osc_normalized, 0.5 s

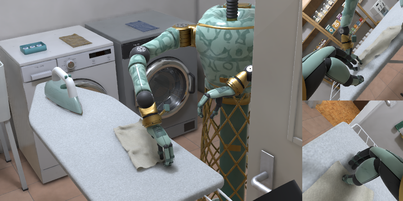R 520 -135 892, -1 -2 -100, 71 71 -2, 27, tips 12 21 105, 18 62 106, 4 58 105. L 366 -30 986, 27 -31 -91, -57 71 -41, 32, tips 13 -17 105, 18 -62 106, 3 -62 105. Camera 1613 223 1642, -85 -30 -42, -31 95 -6

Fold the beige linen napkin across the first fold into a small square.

[-0.028, -0.032, 0.006, -0.015, 0.019, -0.002, 0.78, 0.003, 0.050, 0.000, -0.002, -0.029, -0.002, 0.000, -0.048, 0.000, -0.003, -0.004, 0.001, 0.000, 0.000, 0.000, 0.21, 0.000, 0.000, 0.000, 0.000, 0.000, 0.000, 0.000, 0.000, 0.000]
